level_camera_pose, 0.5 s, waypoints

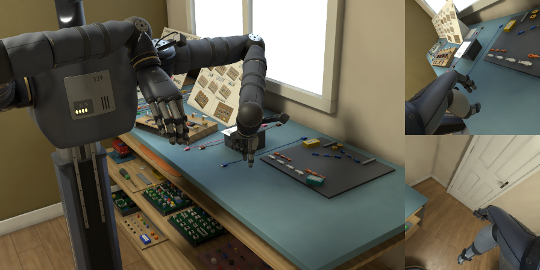R -89 376 916, 0 100 0, 53 0 -85, 96, tips 15 -12 123, 21 106 124, 4 106 125, -13 107 122, -28 104 102. L 117 646 1281, 0 100 0, 9 0 -100, 32, tips 15 -24 124, 23 -70 125, 6 -70 125, -10 -40 66, -21 -39 59. Base. Camera 1544, -2 40 92, 100 5 0
R478594479500600500553500415096t500500500i500500500m500500500r500500500l500500500 L529661570500600500509500400032t500500500i500500500m500500500r500500500l500500500 B500500500

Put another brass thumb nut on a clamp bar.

L539662576500600500550500414019t501490498i500506499m500505499r500500497l500500498
